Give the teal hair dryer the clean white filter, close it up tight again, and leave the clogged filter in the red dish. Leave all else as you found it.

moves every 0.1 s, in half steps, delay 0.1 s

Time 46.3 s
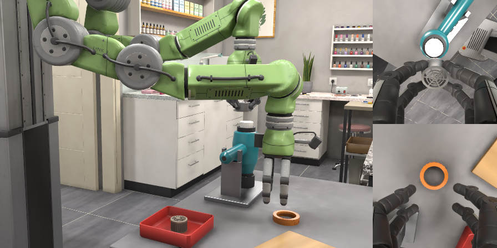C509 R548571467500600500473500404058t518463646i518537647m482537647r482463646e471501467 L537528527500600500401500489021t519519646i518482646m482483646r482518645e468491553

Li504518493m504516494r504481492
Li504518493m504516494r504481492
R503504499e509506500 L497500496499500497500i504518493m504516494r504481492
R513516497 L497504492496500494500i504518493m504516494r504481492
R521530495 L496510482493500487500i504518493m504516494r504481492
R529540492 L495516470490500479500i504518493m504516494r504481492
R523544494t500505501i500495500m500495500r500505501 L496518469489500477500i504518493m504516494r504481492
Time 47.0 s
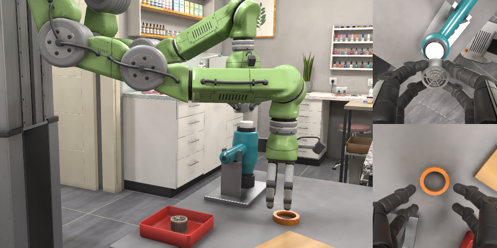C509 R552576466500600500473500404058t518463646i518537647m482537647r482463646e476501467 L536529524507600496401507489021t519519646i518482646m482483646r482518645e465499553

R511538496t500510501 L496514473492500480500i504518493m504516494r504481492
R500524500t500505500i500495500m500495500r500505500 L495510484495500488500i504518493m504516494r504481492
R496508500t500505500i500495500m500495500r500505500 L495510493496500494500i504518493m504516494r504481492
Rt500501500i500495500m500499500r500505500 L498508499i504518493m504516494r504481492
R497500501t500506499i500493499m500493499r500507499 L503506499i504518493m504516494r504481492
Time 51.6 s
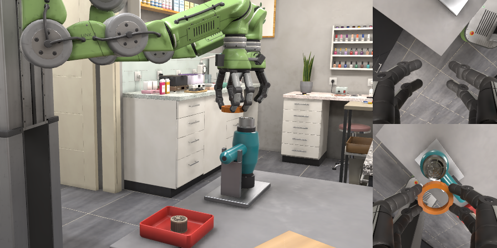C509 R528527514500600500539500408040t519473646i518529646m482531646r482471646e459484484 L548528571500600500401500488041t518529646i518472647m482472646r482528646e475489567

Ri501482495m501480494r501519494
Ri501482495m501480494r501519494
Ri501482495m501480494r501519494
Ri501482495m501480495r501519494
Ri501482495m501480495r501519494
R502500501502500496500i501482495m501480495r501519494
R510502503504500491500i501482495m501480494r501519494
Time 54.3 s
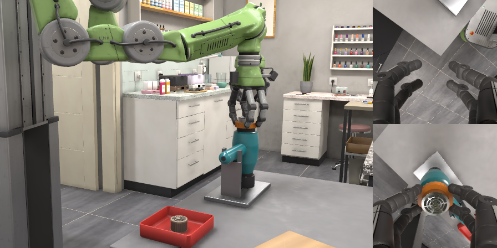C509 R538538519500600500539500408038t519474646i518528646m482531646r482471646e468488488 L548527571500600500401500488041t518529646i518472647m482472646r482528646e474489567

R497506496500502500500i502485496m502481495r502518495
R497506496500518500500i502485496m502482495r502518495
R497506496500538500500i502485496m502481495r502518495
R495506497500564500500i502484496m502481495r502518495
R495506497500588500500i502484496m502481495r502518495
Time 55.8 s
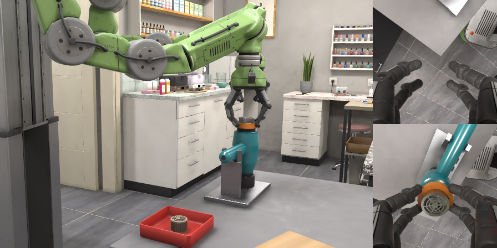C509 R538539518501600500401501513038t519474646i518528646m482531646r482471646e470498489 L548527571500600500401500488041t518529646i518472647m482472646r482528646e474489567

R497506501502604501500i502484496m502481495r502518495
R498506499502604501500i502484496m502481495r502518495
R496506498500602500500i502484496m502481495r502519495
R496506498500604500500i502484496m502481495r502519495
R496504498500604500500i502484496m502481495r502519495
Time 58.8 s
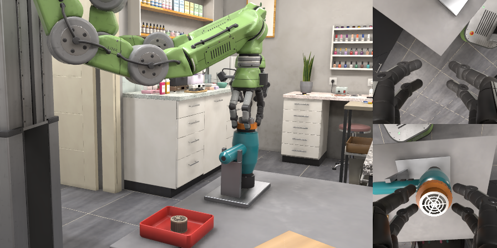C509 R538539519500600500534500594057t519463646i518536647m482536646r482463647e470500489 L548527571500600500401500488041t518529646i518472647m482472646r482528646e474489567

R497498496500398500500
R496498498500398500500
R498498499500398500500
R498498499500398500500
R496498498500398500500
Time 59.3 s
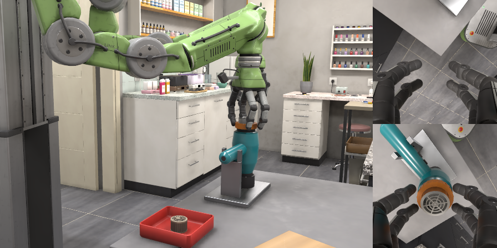C509 R538539519500600500442500582057t519463646i518536647m482536646r482463647e470496489 L548527571500600500401500488041t518529646i518472647m482472646r482528646e474489567

R496500498500398500500
R496500498501398498500
R496498498501396498500
R497498496500398500500
R498498499500398500500
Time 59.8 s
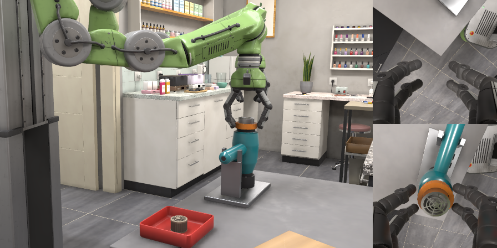C509 R538539518500600500400500499057t519463646i518536647m482536646r482463647e468492488 L548527571500600500401500488041t518529646i518472647m482472646r482528646e474489567

R498498499500398500500
R496498498500398500500
R496498498501398498500
R496498498501398498500
R497498496500398500500
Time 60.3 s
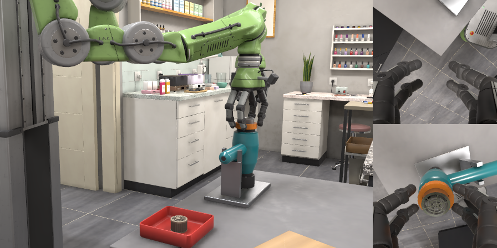C509 R538539519500600500444500417057t519463646i518536647m482536646r482463647e467487488 L548527571500600500401500488041t518529646i518472647m482472646r482528646e474489567

R498498499500396500500
R498498499500398500500
R496500498500404500500t500502500i500497500m500497500r500503500e501494498
R496500498500426500500t500505500i500495500m500495500r500505500
R497498496500450500500i500495500r500505500
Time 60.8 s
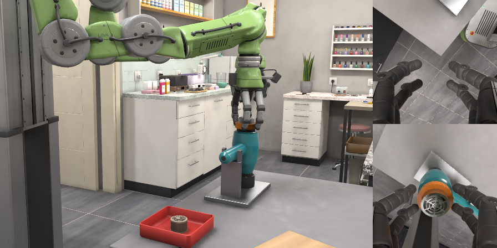C509 R538540519500600500523500403055t519464646i518535647m482535646r482465647e467484488 L548527571500600500401500488041t518529646i518472647m482472646r482528646e474489567

R499496497500474500500t500504500i500495500m500495500r500505500
Rt500504500i500495500m500495500r500505500
Rt500504501m500499501r500501500
Rt500501500i500497499m500497500r500504499
Rt500505498i500490497m500489497r500512497
R496500498t500511497i500482495m500481495r500519495
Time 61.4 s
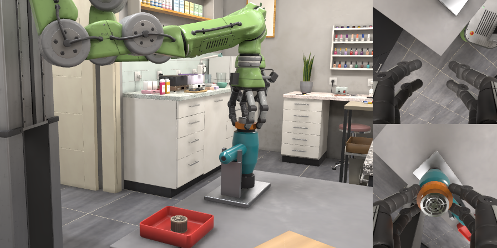C509 R538539519500600499539500408043t519470647i518529647m482531647r482469647e468483488 L548527571500600500401500488041t518529646i518472647m482472646r482528646e474489567

Rt500513496i500480494m500480494r500522494
hold
R498498499501502498500t499514496i500478493m500478493r500524493
R498498499501518498500t499517494i500473490m500472490r500529490
R496498498500538500500t499518495i500472490r500530490
R496498498500564500500t500518494m500472490
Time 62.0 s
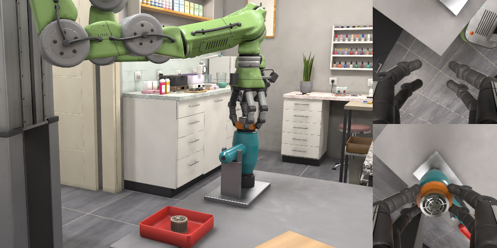C509 R538539519500600500530500405039t519472646i518527646m482529646r482470646e467484488 L548527571500600500401500488041t518529646i518472647m482472646r482528646e474489567

R498498499500588500500
R498498499500600500500
R496498498501602498500t499517495i500473491m500473491r500528491
R496498498501602498500
R498498499500602500500
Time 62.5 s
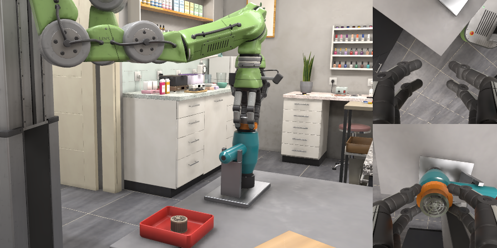C509 R538540518500600500449500414038t519473646i518527646m482529646r482471646e468489488 L548527571500600500401500488041t518529646i518472647m482472646r482528646e474489567

R498498499500602500500t499516495i500474491m500474491r500527491
R498498499500602500500
R498498499500602500500t499515496i500475492m500475492r500526492
R498498499500602500500
R498500499500604500500
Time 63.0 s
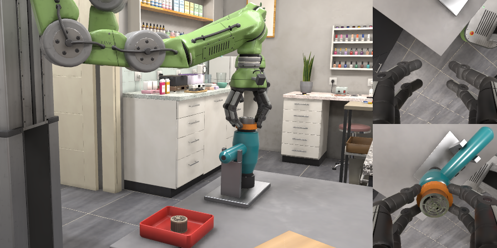C509 R538540518500600500400500493039t519472646i518527646m482529646r482471646e469494489 L548527571500600500401500488041t518529646i518472647m482472646r482528646e474489567

R498500499500604500500
R496498498500602500500t499515495i500477492m500476492r500525492
R496500498500602500500
R498500499500602500500t499514496m500477493
R498498499500602500500m500476492
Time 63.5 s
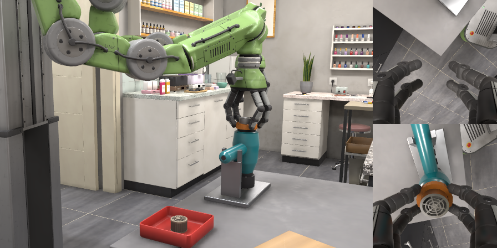C509 R538540519500600500431500572039t519472646i518527646m482529646r482471646e470498489 L548527571500600500401500488041t518529646i518472647m482472646r482528646e474489567

R498500499500602500500t500515495
R499500497500602500500
R499500497498602499500
R498500499498602499500
R496500498500602500500
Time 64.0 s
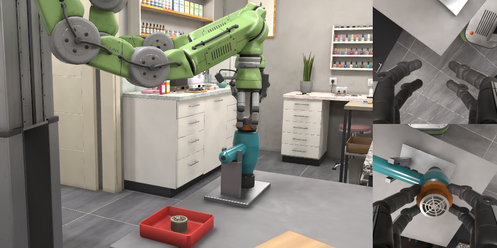C509 R538540519500600500530501595038t519472646i518527646m482528646r482470646e471503490 L548527571500600500401500488041t518529646i518472647m482472646r482528646e474489567

R497498496501602498500t499515495i500476492m500475492r500526491
R497498496501602498500
R496500498500602500500
R498500499500602500500
R496498498500596500500t499516495i501475491m501474491r501527491
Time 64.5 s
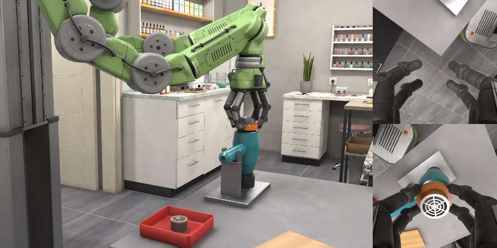C509 R538540519500600500595500530038t519472646i518527646m482528646r482470646e472505490 L548527571500600500401500488041t518529646i518472647m482472646r482528646e474489567

R496498498500574500500
R497498496500550500500t499512496i500480494m500480494r500521494
R497498496501526498500t500504499i500493499m500493499r500507499
R496496498501508498500t500499500i500501500m500501500r500499500
Rt500499500i500501500m500501500r500499500e494468499
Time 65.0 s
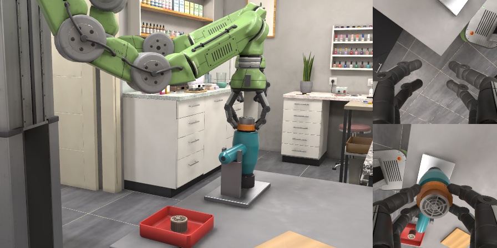C509 R538540518500600500598500479040t519471646i518528646m482529646r482469647e472505490 L548527571500600500401500488041t518529646i518472647m482472646r482528646e474489567

R498498499500498500500t500499500i500501500m500501500r500499500
R498498499500482500500t500498500i500502500m500502500r500499500
R496498498500462500500t500495500i500507500m500505500r500495500
R497498496500436500500t500493500i500507500m500506500r500495500
R497498496500414500500t499495500m500504500r500497500
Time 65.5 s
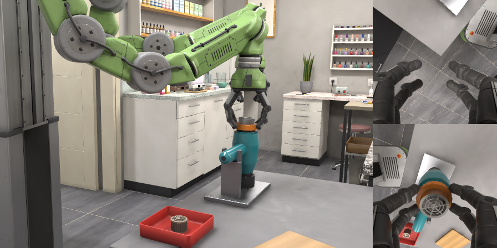C509 R538540519500600500600500499050t519467646i518533646m482534646r482465647e472504490 L548527571500600500401500488041t518529646i518472647m482472646r482528646e474489567

R496498498500402500500t499498501
R496500498500398500500
R498498499500398500500
R496498498500398500500
R496498498500398500500
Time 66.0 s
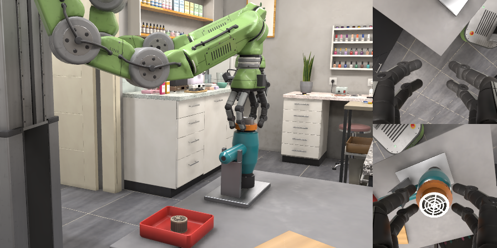C509 R538540518500600500568500574057t518463647i518536646m482536646r482463647e471502489 L548527571500600500401500488041t518529646i518472647m482472646r482528646e474489567

R496500498500400500500
R498500499500398500500
R498498499500398500500
R496498498500398500500
R497498496500400500500
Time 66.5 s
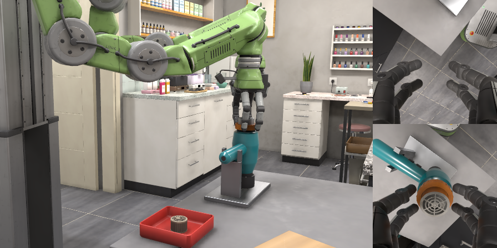C509 R538540519500600500469500595057t518463647i518536646m482536646r482463647e470497489 L548527571500600500401500488041t518529646i518472647m482472646r482528646e474489567

R496498498500400500500
R496500498500404500500t500503500i500497500m500497500r500503500
R498500499500424500500t500509500i500492500m500492500r500508500
R499498497501452498500t500502500i500497500m500497500r500503500
R496498498501476498500t500509498i500487498m500487498r500513498
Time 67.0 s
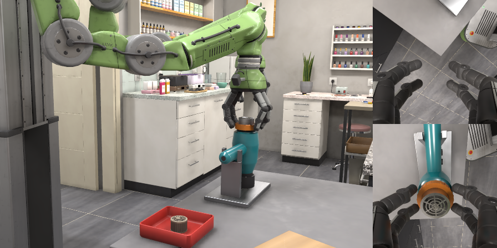C509 R538540519500600499411500546051t518467647i518533646m482533646r482466647e469494489 L548527571500600500401500488041t518529646i518472647m482472646r482528646e474489567

R497498496500492500500t500516496i500477494m500478494r500523494
Rt500522493i500470490m500471490r500529490
hold
Ri500471490m500474491r500526491
Rr500525491
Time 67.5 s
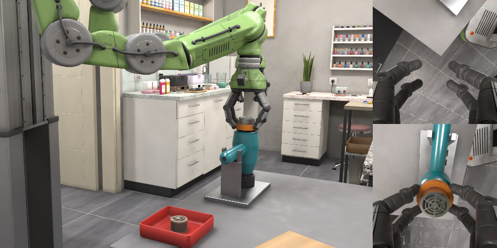C509 R538540518500600500407500536043t519471646i518530646m482527646r482473646e469494489 L548527571500600500401500488041t518529646i518472647m482472646r482528646e474489567

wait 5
R497496496
hold
hold
R496496498500514500500
R496496498500532500500
R496498498501556498500
R498498499501578498500
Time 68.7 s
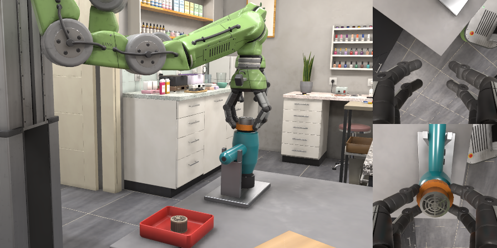C509 R538540518499600500411500546043t519471646i518530646m482527646r482473646e469495489 L548527571500600500401500488041t518529646i518472647m482472646r482528646e474489567

R499496497500590500500
R496496498500592500500
R496498498500592500500
R496498498500592500500
R496496498500592500500
